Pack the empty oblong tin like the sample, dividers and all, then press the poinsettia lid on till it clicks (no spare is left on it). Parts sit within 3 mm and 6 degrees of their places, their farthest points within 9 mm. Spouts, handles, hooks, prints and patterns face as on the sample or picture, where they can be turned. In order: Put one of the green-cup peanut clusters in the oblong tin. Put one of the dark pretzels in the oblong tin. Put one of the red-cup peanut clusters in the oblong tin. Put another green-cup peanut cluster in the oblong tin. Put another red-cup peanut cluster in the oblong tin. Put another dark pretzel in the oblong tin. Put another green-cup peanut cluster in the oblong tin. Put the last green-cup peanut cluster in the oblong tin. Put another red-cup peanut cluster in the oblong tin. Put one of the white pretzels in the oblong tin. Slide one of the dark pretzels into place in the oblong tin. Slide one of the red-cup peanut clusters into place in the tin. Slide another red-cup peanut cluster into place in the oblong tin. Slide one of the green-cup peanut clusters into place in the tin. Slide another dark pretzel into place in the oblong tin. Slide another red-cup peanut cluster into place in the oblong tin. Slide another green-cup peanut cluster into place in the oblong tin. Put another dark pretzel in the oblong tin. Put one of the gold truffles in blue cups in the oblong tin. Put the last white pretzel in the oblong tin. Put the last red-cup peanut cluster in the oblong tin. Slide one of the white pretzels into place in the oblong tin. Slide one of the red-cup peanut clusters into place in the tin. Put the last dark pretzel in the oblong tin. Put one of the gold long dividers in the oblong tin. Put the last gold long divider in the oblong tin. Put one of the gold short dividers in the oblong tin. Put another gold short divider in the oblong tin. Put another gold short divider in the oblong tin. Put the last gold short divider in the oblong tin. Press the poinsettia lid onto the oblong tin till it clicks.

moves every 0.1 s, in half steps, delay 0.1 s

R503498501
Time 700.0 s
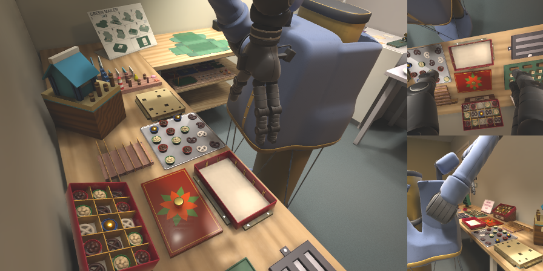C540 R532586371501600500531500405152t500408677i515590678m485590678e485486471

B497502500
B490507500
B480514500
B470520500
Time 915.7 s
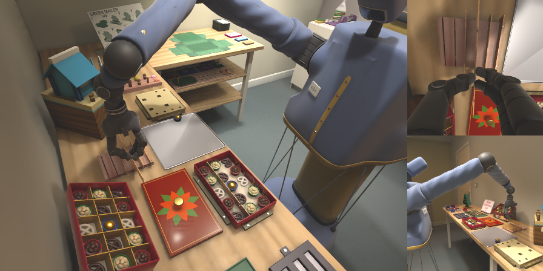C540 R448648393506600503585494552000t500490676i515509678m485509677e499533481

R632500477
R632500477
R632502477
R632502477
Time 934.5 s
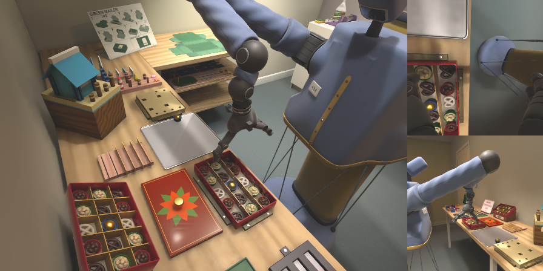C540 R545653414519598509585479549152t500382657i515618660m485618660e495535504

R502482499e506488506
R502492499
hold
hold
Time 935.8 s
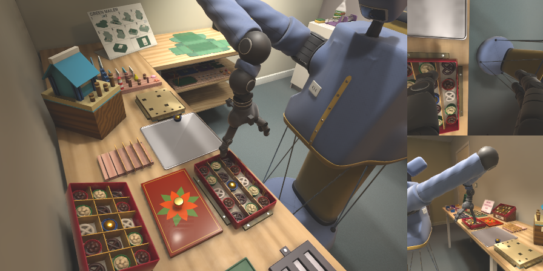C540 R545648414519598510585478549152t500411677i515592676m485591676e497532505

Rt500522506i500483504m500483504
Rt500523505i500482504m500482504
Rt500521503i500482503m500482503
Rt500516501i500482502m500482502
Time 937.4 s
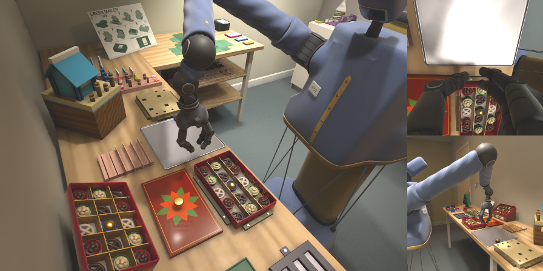C540 R498650410515599507585483550017t500477679i515517678m485517678e499528506

R370504486498498508500e495514470
R370504486498498508500e493518464
R370506486497500507500e493520457
R370504486497500507500
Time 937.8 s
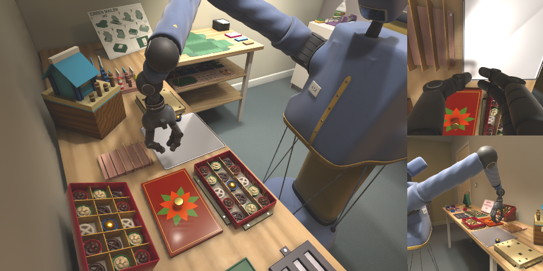C540 R470652408512599506585487551013t500481677i515517678m485517678e498530500

R372504485498498508500
R376504485498498508500e488542444
R388504484497500507500e488544444
R420502490
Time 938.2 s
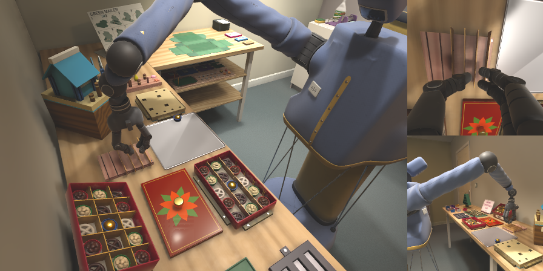C540 R443653405509600504585490551013t500481677i515517678m485517678e497535489

R455500493499500506500
R485498495
R499498498
hold
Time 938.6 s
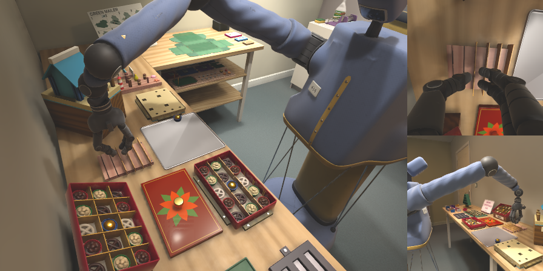C540 R430654404507600503585492551013t500481677i515517678m485517678e496539484

hold
hold
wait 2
R503498501t500502500i500499500m500499500
R501502502t500506498i500496499m500496499
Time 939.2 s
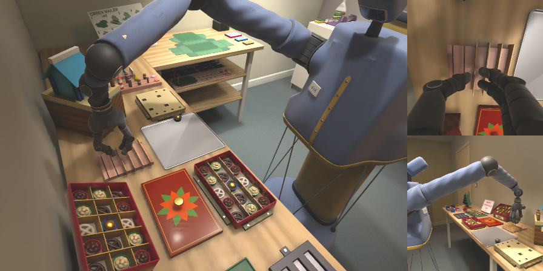C540 R430654404506600503586493551013t500481677i515517678m485517678e496539484

R500510500t500502499i500499499m500498499
R500520500t500506497i500495498m500495498
R502528499t500500501i500500501m500499500
R503528501t500504499i500497499m500497499
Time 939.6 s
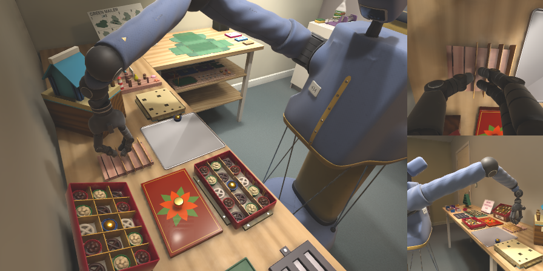C540 R430655404506600503586493551007t500485676i515514677m485514677e495540484

R503518501500500500500t500506498i500495499m500495499
R503508501t500498501i500501501m500501501
R502502499t500495502m500503502
Rt500494503m500504502
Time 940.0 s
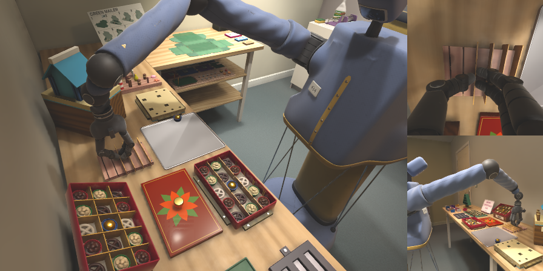C540 R430661404507600503585493551000t500489675i515511677m485511677e494543484

Rt500497501m500502501
Rt500499500
Rt500501500
Rt500501500
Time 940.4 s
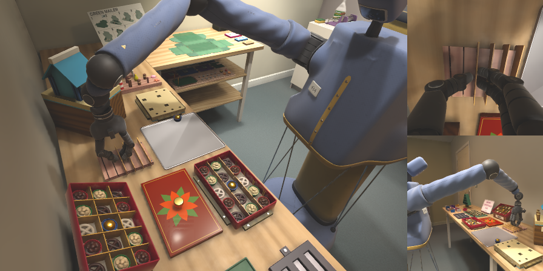C540 R430661404507600503585493551008t500484677i515514678m485514678e494543484

hold
R503496498
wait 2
R503496501
hold
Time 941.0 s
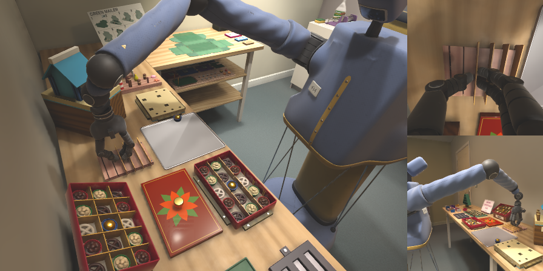C540 R430661404507600503585493551007t500485677i515514678m485514678e494543484

Rt500505500i500495500m500494500
hold
Rt500505500i500495500m500494500
Rt500503499i500498499m500497499
Rt500510495i500493496m500492496
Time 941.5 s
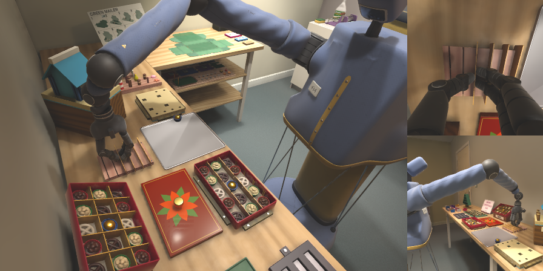C540 R430661404507600503585493551000t500488677i515510679m485510679e494543484

Rt500517491i500488494m500487493
R502492499t500518491i500486494m500486493
R502480499t500518491i500486494m500485493
R503460498
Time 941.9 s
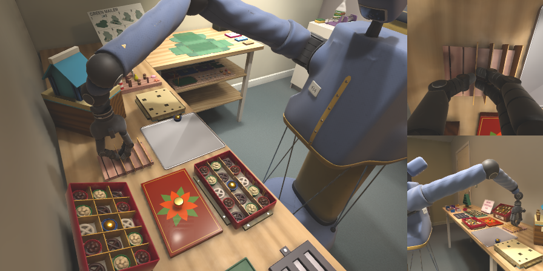C540 R430661404507600503585493551000t500490676i515509677m485509678e494543484

R504438500
R517434494500494500500
R541452486500486500500
R571476473500474500500
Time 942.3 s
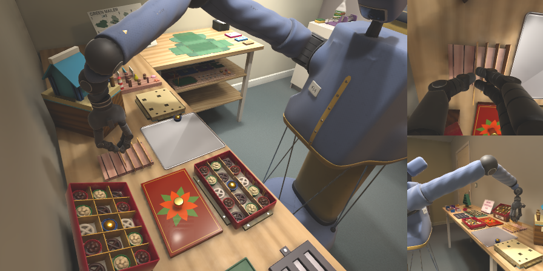C540 R432650404507600503584493554000t500490676i515509677m485509678e496537485

R601492461500460500500e517468496
R620498454500452500500
R630498450500450500500
R631500452500450500500
